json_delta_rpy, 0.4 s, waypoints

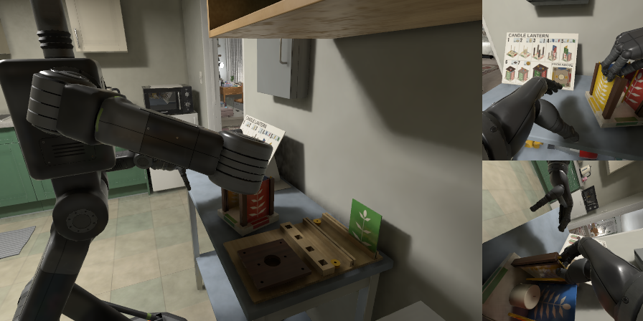R 425 25 157, 43 17 -89, -16 98 11, 1, tips 14 39 125, 24 54 126, 6 56 125, -10 43 56, -22 42 51. L 339 155 111, 46 -52 -71, -88 -39 -29, 96, tips 15 12 123, 21 -106 124, 4 -106 125, -13 -107 122, -28 -104 102. Base. Camera 94 -794 540, 38 86 -35, 91 -42 -2

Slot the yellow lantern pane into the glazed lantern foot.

{"right": {"position": {"x": -0.2, "y": 0.2, "z": -0.6}, "rotation": {"roll": -0.2, "pitch": 0.2, "yaw": 0.0}, "grip": 0.16, "thumb": {"thumb_x": 0.9, "thumb_y": -7.7, "thumb_z": 0.0}, "index": {"index_x": -0.1, "index_y": 8.1, "index_z": 0.0}, "middle": {"middle_x": 0.0, "middle_y": 6.4, "middle_z": 0.0}, "ring": {"ring_x": 0.0, "ring_y": 0.0, "ring_z": 3.0}, "little": {"little_x": 0.0, "little_y": -1.0, "little_z": 1.0}}, "left": {"position": {"x": 0.3, "y": -0.1, "z": -0.1}}, "base": {"forward": 0.1, "left": 0.2, "turn_left": 0.0}}
